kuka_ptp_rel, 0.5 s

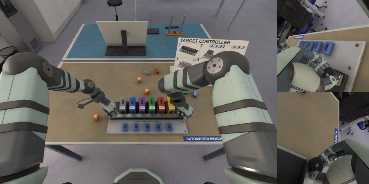R joints 111 3 28 91 65 -30 95, 444 -242 872, -1 5 -100, -41 -91 -5, 20, tips 13 22 104, 17 58 106, 4 53 104, -8 36 47. L joints 112 10 -3 87 -44 -41 -103, 448 147 874, 1 -7 -100, 46 89 -5, 19, tips 21 -24 104, 20 -57 105, 4 -56 105, -9 -36 47. Torso joints 768. Base. Head 0 53. Camera 130 0 1494, 60 0 -80, 0 -100 0

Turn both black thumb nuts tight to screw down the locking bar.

R: PTP_REL {A1 5.61, A2 1.45, A3 0.04, A4 11.47, A5 -2.37, A6 12.07, A7 -7.64}
R: GRIP(24.0)
R: SET_thumb({thumb_x -1.3, thumb_y -28.4, thumb_z 9.4})
R: SET_index({index_x -0.3, index_y 21.1, index_z 7.3})
R: SET_middle({middle_x -0.4, middle_y 10.6, middle_z 3.7})
L: PTP_REL {A1 5.43, A2 3.65, A3 -0.44, A4 9.12, A5 2.93, A6 10.00, A7 7.02}
L: GRIP(23.3)
L: SET_thumb({thumb_x 4.3, thumb_y 26.6, thumb_z 9.3})
L: SET_index({index_x 1.9, index_y -16.2, index_z 4.3})
L: SET_middle({middle_x -0.8, middle_y -14.4, middle_z 4.9})
L: SET_ring({ring_x 1.8, ring_y 0.7, ring_z 0.8})
SET_torso({t1 -1.3})
